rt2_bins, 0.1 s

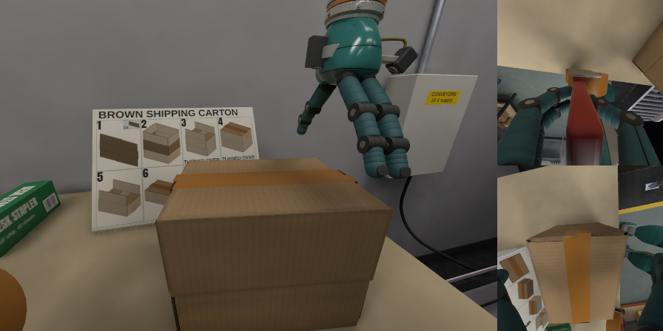R 458 -109 227, -3 5 -100, -99 -11 2, 126, tips 0 -102 125, 12 101 130, -12 103 128. L 332 289 230, -38 -14 -92, 34 -94 1, 16, tips 0 16 144, 12 -18 147, -12 -18 147. Base. Head 0 20. Camera 201 0 300, 94 0 -34, 0 -100 0

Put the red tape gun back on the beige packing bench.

0 128 121 128 141 134 126 0 128 128 128 128 128 128 128 128 128 136 131 120 123 142 128 253 128 128 128 128 128 128 128 128 128 128 128 128 128 128
